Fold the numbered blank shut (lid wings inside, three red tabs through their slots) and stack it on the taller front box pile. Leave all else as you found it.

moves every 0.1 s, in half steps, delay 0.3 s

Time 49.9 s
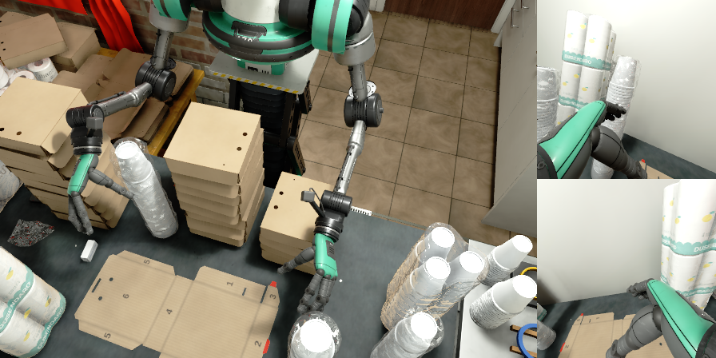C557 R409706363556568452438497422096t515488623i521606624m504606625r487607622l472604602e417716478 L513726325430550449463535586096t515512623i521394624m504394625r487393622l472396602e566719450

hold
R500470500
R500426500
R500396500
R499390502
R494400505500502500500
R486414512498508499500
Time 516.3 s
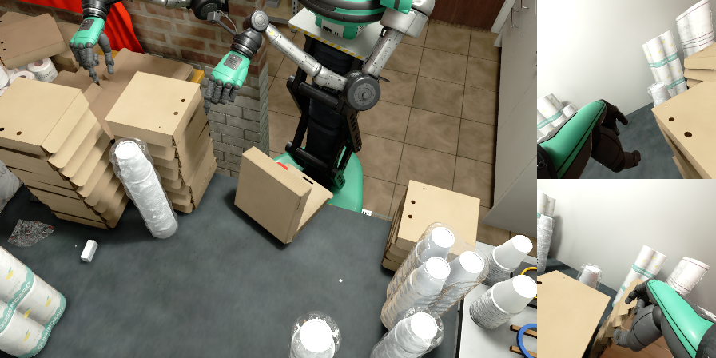C557 R394687456512589456472461412030t515515624i515578626m506544574r490540566l479539559e450694545 L471694432465589470528540587033t515486625i515420626m506457574r490460566l479461560e567707454

R555494486501504498500i500499500 L590560496501520498500t500502500i500498500
R559498484501504498500t500501500i500499500m500500501 L588566498503520500500t500503500i500497500
R562500483501504498500t500504500i500495500m500500499r500500499 L588568498503518500500
R562498483500504500500t500502500i500498500m500501500r499500500 L586570498503518500500t500503500i500498500e646466501
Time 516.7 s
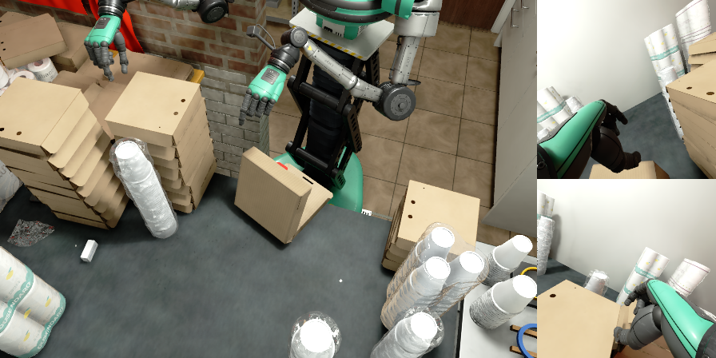C557 R405685453510589456469461413026t515518624i515575625m506543574r490540566l478539559e453699546 L491705431462589475536539585036t515488625i515418626m506457574r490460566l479461560e593713452

R563498482500504500500t500504500i500496500m500500499r499500500 L579572501503520500500t500503500i500498500
R563500482501504498500t500501500i500499500m500500501r500500501 L570576499503520500500i500498500
R560500482501504498500t500504499i500495499m500500499r501500500 L557582500503514500500
R559500484501504498500t500501500i500499500m500500501 L543588499500508500500
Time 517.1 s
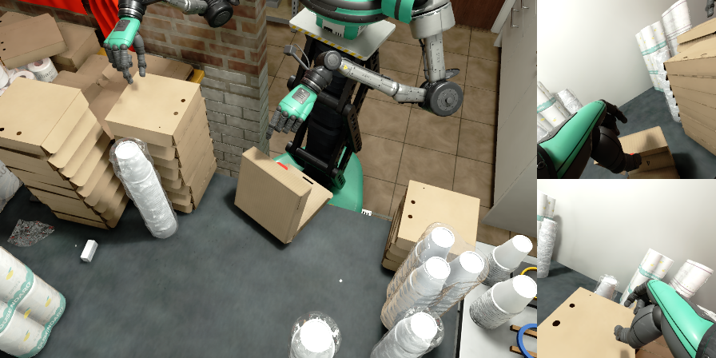C557 R419685450509590456466462414022t515521624i515572626m506544574r490540566l478539559e458703547 L509719431460590482548538579041t515492625i515415626m506457574r490460566l479461560e623707453

R559500484500504500500t500503499i500496499m500500499r500500499 L524596501497504500500
R562500483500504500500t500500501i499500500m500500501r499500500 L512602501496500499500e506518532
R562500483501504498500t500502500i500497500 L503604500496498499500
R562498483501504498500t500508499i501492499m500500498r500500498l501500498 L496602495496498499500
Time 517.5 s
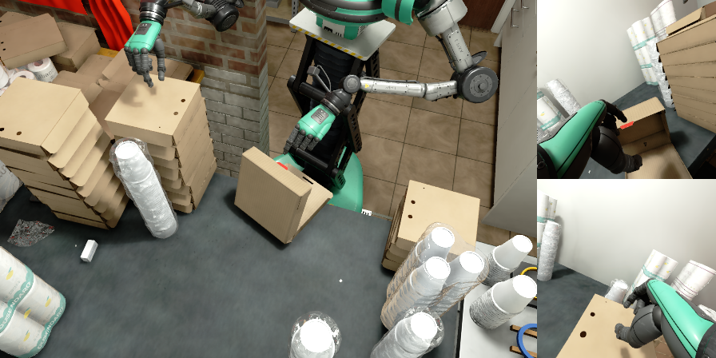C557 R431685446508590457462462415018t515523624i515570625m506543574r490540566l478539559e462706546 L518738431458590485554537575043t515493625i515414626m506457574r490460566l479461560e637701458

R562498483501504498500t500501500i500499500m500501500r501500500l501500500 L490596490496500499500
R562500483501504498500t500507499i500495499m500500499r500500499l500500499 L485588484
R562500483500506500500t499498501i499502501m500500502r500500501l500500501e527512480 L479578477e459530515
R560500482500506500500t500502500i500497500m500500501 L475572474e454528508
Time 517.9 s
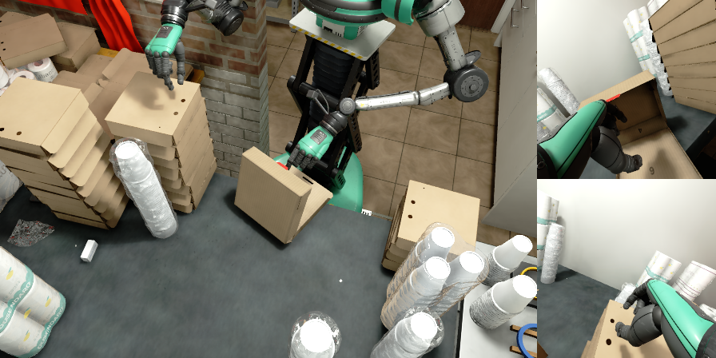C557 R445685443507590457459463416010t515528624i516564625m506543573r490540565l479540558e465709543 L517760430459589482554540574043t515493625i515414626m506457574r490460566l479461560e634708465

R560500482501504498500t500498501i500501501r500500501 L471566469
R557500483501504498500 L473560470
R537500490 L483536480
hold
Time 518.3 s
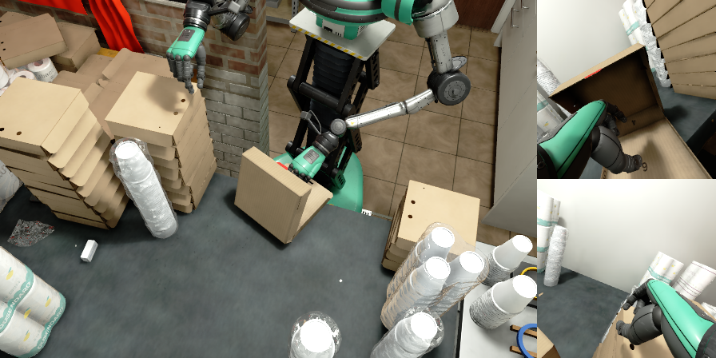C557 R458685439506590457456464418010t515529624i515564625m506543574r490540566l479539559e471711539 L512776424459589482554540574043t515493625i515414626m506457574r490460566l479461560e624714468

hold
hold
L500500500
hold
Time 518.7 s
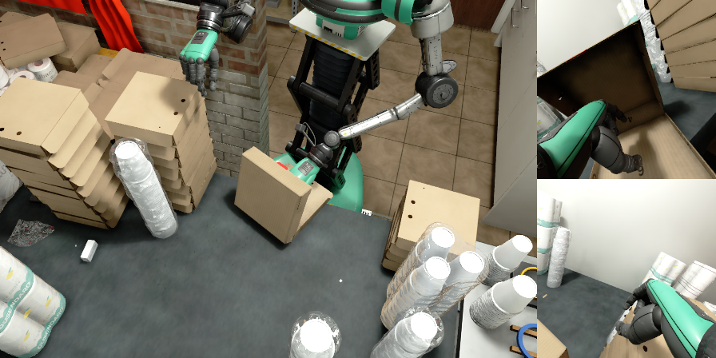C557 R462685438506590457455464418012t515528625i516565626m506544574r490540566l479539559e472712538 L510780421459589482554540574043t515493625i515414626m506457574r490460566l479461560e620716469

L493504492
R500498500 L481514479
L471522469501500498500
L469524465
L469524467
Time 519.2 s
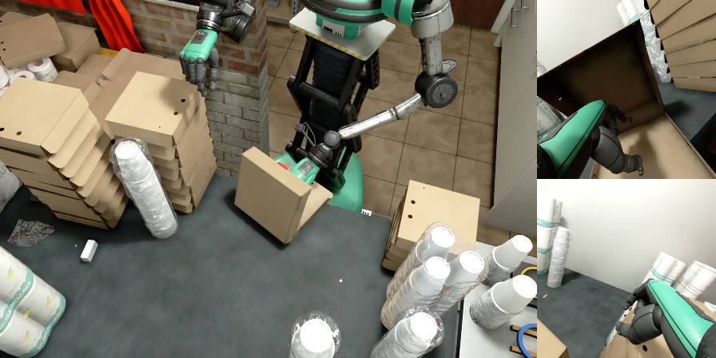C557 R462685438506590457455464418012t515528625i516565626m506544574r490540566l479539559e472711538 L509781420459589482554540574043t515493625i515414626m506457574r490460566l479461560e617717468

L469524467503500500500
L474520471
L481514479501500498500
L488510486
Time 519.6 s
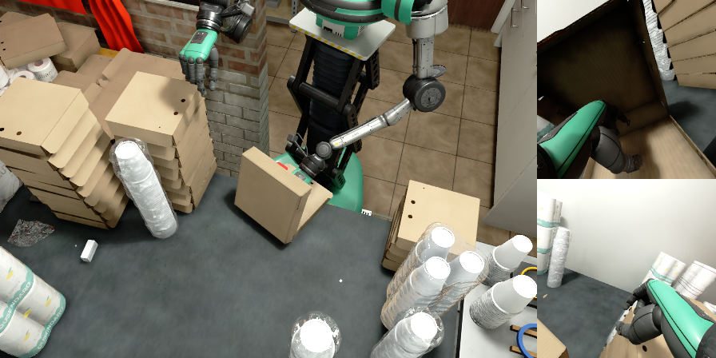C557 R462685438506590457455464418012t515528625i516565626m506544574r490540566l479539559e472711538 L503787413460590483554539575043t515493625i515414626m506457574r490460566l479461560e607719466

L489508487501502498500
L488506489504502498500t500501500i500498500
L493508490506502495500t500501500
L493508492509502492500t500503500i500497500
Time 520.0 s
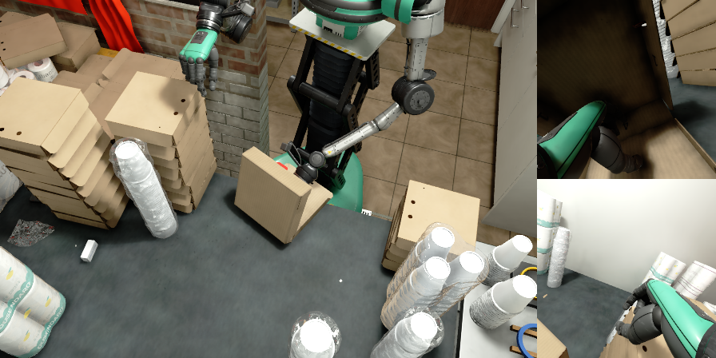C557 R462685438506590457455464418012t515528625i516565626m506544574r490540566l479539559e472711537 L499790409460590484555538575043t515493625i515414626m506457574r490460566l479461560e601718464

L496508492510502490500
L495510494510502490500t499504500i500497500
L495510494510504490500t499504500i500497500
L496510495511504488500t499504500i500495499
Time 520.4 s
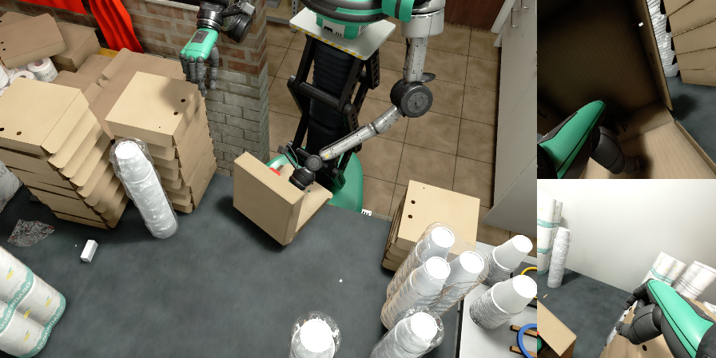C557 R463685438506590457455464418012t515528625i516565626m506544574r490540566l479539559e472711538 L497790407464593490557531576046t515495624i515412626m506457574r490460566l479461560e599715456

L496510495511504488500t499504500
L496510495511504488500t499505499i500495499
L498510496513504489500i500496500
L500510497513504489500t499506499i500496500
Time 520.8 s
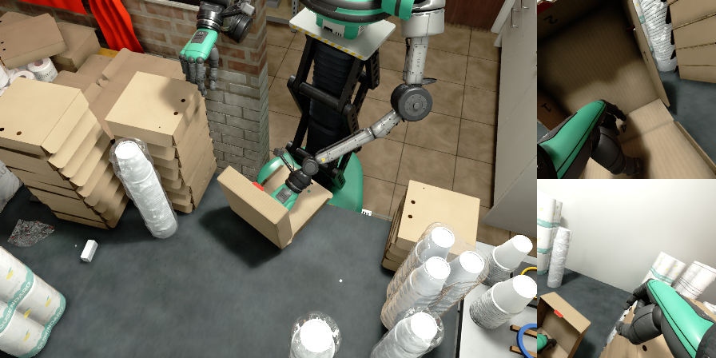C557 R462685438506590457455464418012t515528625i516565626m506544574r490540566l479539559e472711538 L496791406471596498561520577050t515498625i515408625m506457574r490460566l479461560e596710448

L498510496510504490500
L497508498510504490500t499506500i501498500
L498508499510502490500t499505500
L500506497508502493500e481482486
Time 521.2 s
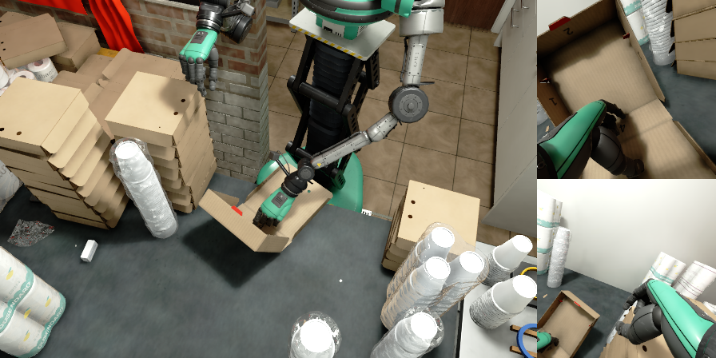C557 R462685438506590457455464418012t515528625i516565626m506544574r490540566l479539559e472711538 L495793406478597507564508576056t516501624i515403625m506457574r490460566l479461560e591706443

L498502499t499501500
Lt500496501i500504501r500500499
Lt500488502i499510502m500500498r500500497l500500498
Lt501483502i500516502m500500497l501500497
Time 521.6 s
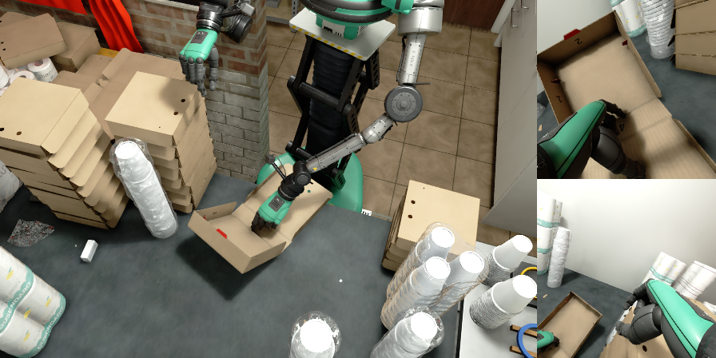C557 R462685438506590457455464418012t515528625i516565626m506544574r490540566l479539559e472711538 L495794405484598514566500575062t515506624i516403625m506457574r490460566l479461560e587702440

R500500500 Lt500481501i500519501m500500497r500500497
Lt501483500i501517500m500500497r500500497l501499497
L502508501t500490500i500510500m500500497r500500497
L502510501t500498500i500499500m500500497r500500497l500500498
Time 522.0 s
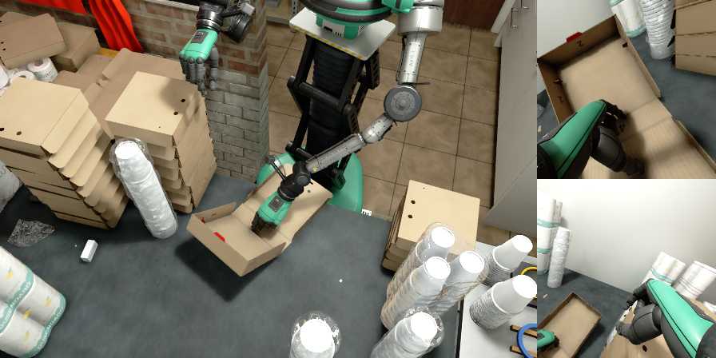C557 R462685438506590457455464418012t515528625i516565626m506544574r490540566l479539559e472711538 L495794405484598514566500575047t515496626i515411627m506457572r490460564l479461558e587702440

L502510501t499504500i499494500m500500497r500500497l500500498
L509510502500496500500t499507499i499491499m500500497l500500498
L522510504500490500500t499509499i499490499r500499498l500499498
L534510505501486498500t499510499i500492499m500499499r500498500l500499500
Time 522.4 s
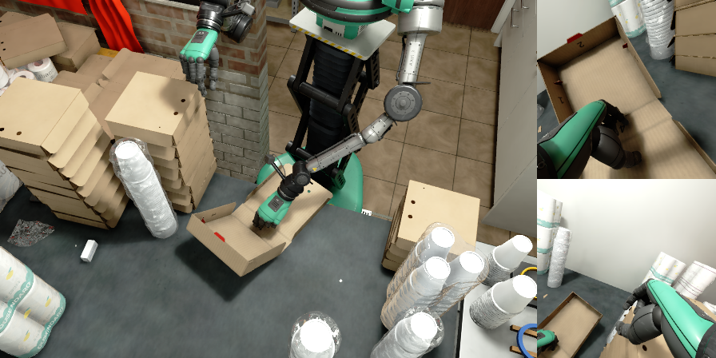C557 R463685438506590457455464418012t515528625i516565626m506544574r490540566l479539559e472711538 L495793405484598514566500575034t516487626i516421627m506456568r490460560l479460555e587702440

L538510506500484497500t498510500i500495500m500500501r500499501
L540510507498482499500i500497500m500500503r500500503l500500502
L540510507500482500500t498505500m500500504l500501503
L538510506500482500500t498505499i500499500r500500503
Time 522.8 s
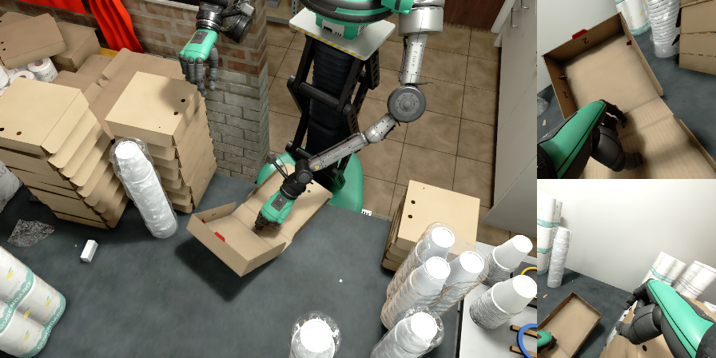C557 R462685438506590457455464418012t515528625i516565626m506544574r490540566l479539559e472711538 L498794406483598513560500580046t517493625i516409626m506456566r490459559l479460553e592704441

L539510504498482499500t497505499m500500503l501501502
L539510504498484499500r500500502
L539510504498484499500m500500502l500500501
L539510504500482500500i499501500r500501501l500500501
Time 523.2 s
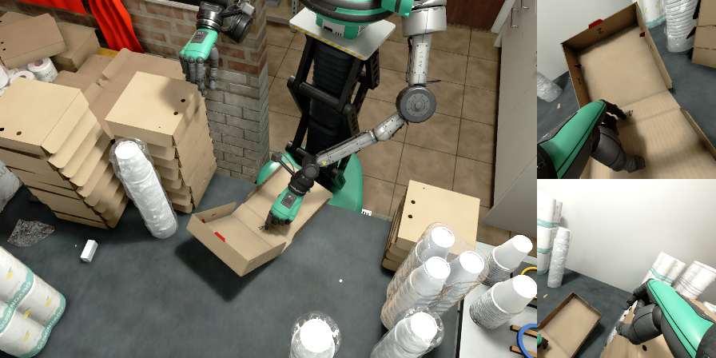C557 R462685438506590457455464418012t515528625i516565626m506544574r490540566l479539559e472711538 L505794407481598511550500587052t518497625i516405626m506456570r490459562l478460556e599706444

L539510504501482498500
L539510504500484497500
L541510505500484497500i499503500
L534510505498486499500t497500500
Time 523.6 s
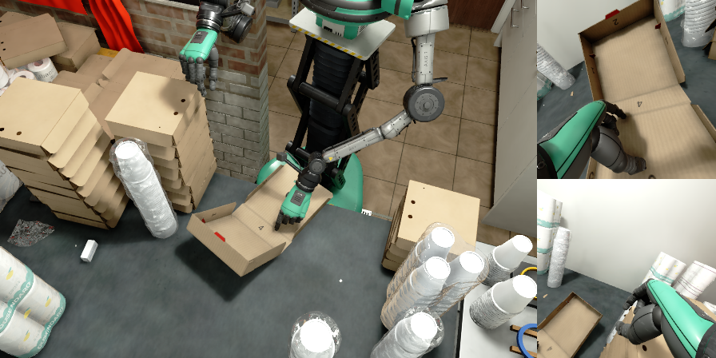C557 R462685438506590457455464418012t515528625i516565626m506544574r490540566l479539559e472711538 L512794408480598508539500592054t519499625i516404626m506456572r490460564l479461558e605708446

Lt497499500i499504500
hold
Lt496501500i499502501
hold
